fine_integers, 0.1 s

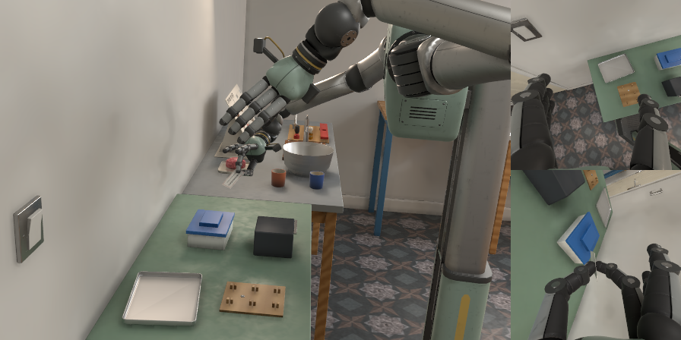R 542 -269 165, 25 87 -42, 27 35 90, 0, tips 0 -8 144, 23 81 144, 0 5 146, -23 81 144. L 380 439 494, 60 -5 -80, -22 -97 -10, 126, tips 0 76 145, 23 -74 147, 0 -74 147, -23 -74 147. Base. Camera 186 1509 754, 16 -94 -31, -98 -19 5
54151,-26907,16480,5705,25321,16612,0,0,-768,14384,2303,8132,14401,0,486,14624,-2303,8136,14398,37999,43921,49396,-29283,3771,-9854,12610,0,7575,14486,2303,-7408,14653,0,-7408,14653,-2303,-7408,14653,0,0,0

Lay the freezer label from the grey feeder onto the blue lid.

54072,-27084,16489,5707,25322,16628,0,0,251,13928,2303,8096,14420,0,-1350,13630,-2303,8100,14416,37880,43668,49514,-29257,3775,-9862,12610,0,7576,14485,2303,-7410,14652,0,-7410,14652,-2303,-7410,14652,-1057,-3415,853
